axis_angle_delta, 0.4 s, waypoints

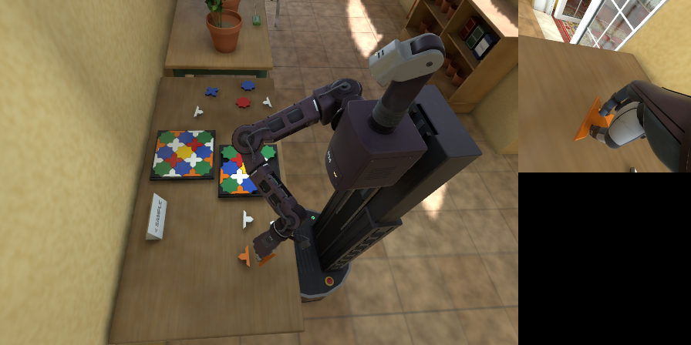R 330 168 66, 0 0 -100, 90 44 0, 8, tips 15 25 104, 16 54 105, 6 38 52, -9 36 47, -18 35 43. Base. Camera 437 404 979, -12 -52 -85, -99 14 6

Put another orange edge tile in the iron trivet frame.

position: 0.0 -0.1 0.0; rotation: 0.94 -0.33 -0.07 0.2; gripper: 0.0; thumb: 0.3 2.2 -0.9; index: 0.2 -2.3 -1.0; middle: 0.0 0.0 0.1; ring: 0.0 -0.1 0.1; little: 0.1 -0.1 0.1
base: 1.3 -11.6 -0.1
